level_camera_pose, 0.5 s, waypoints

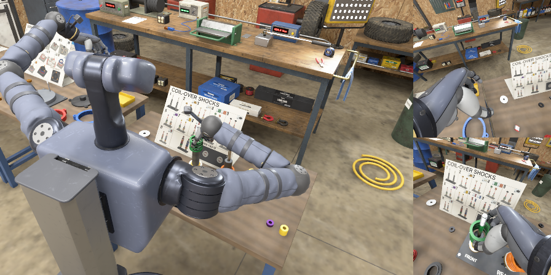R 0 710 932, -41 89 19, 43 0 90, 32, tips 15 15 124, 15 79 125, 6 45 62, -10 42 56, -22 42 51. L -435 505 1223, 41 89 -18, -40 0 -92, 47, tips 15 -4 124, 15 -89 125, 6 -43 74, -10 -40 66, -21 -39 59. Base. Camera 1687, 3 60 80, 100 -5 0
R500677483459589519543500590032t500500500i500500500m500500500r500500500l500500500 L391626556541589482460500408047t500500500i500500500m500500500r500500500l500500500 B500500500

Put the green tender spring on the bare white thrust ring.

R500694483459589519543500590017t501515498i501486498m500499501l501500501 L391626556541589482460500408048t500501500m500500501r500500499
